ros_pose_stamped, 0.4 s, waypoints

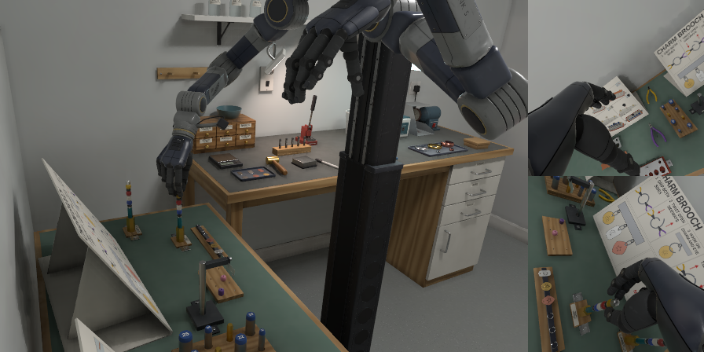R 438 -103 160, 0 -1 -100, 67 74 -1, 17, tips 15 31 124, 24 63 125, 6 63 125, -10 41 63, -22 40 56. L 383 421 514, 0 0 -100, -100 0 0, 96, tips 15 12 123, 21 -106 124, 4 -106 125, -13 -107 122, -28 -104 102. Base. Camera 753 922 617, -45 -82 -36, -88 47 5
right_pose: {position: {x: 0.4383, y: -0.1031, z: 0.1598}, orientation: {x: 0.362, y: 0.932, z: -0.007, w: 0.001}}
right_gripper: {position: 0.0169}
right_thumb: {thumb_x: 0.0146, thumb_y: 0.0313, thumb_z: 0.1241}
right_index: {index_x: 0.0236, index_y: 0.0629, index_z: 0.1249}
right_middle: {middle_x: 0.0065, middle_y: 0.0633, middle_z: 0.1253}
right_ring: {ring_x: -0.0097, ring_y: 0.0407, ring_z: 0.0631}
right_little: {little_x: -0.0216, little_y: 0.0399, little_z: 0.0559}
left_pose: {position: {x: 0.3832, y: 0.4205, z: 0.5141}, orientation: {x: 0.707, y: -0.707, z: 0.000, w: 0.001}}
left_gripper: {position: 0.0960}
left_thumb: {thumb_x: 0.0151, thumb_y: 0.0120, thumb_z: 0.1231}
left_index: {index_x: 0.0211, index_y: -0.1057, index_z: 0.1242}
left_middle: {middle_x: 0.0040, middle_y: -0.1062, middle_z: 0.1253}
left_ring: {ring_x: -0.0125, ring_y: -0.1069, ring_z: 0.1215}
left_little: {little_x: -0.0281, little_y: -0.1044, little_z: 0.1022}
base: {forward: 0.0000, left: 0.0000, turn_left: 0.000}

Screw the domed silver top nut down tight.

right_pose: {position: {x: 0.4408, y: -0.1043, z: 0.1607}, orientation: {x: 0.082, y: 0.997, z: -0.002, w: -0.001}}
right_gripper: {position: 0.0173}
right_thumb: {thumb_x: 0.0146, thumb_y: 0.0310, thumb_z: 0.1242}
right_index: {index_x: 0.0236, index_y: 0.0625, index_z: 0.1249}
right_middle: {middle_x: 0.0066, middle_y: 0.0631, middle_z: 0.1253}
right_ring: {ring_x: -0.0097, ring_y: 0.0407, ring_z: 0.0649}
right_little: {little_x: -0.0214, little_y: 0.0399, little_z: 0.0579}
left_pose: {position: {x: 0.3830, y: 0.4206, z: 0.5141}, orientation: {x: 0.707, y: -0.707, z: 0.000, w: 0.001}}
base: {forward: -0.0001, left: 0.0001, turn_left: 0.000}
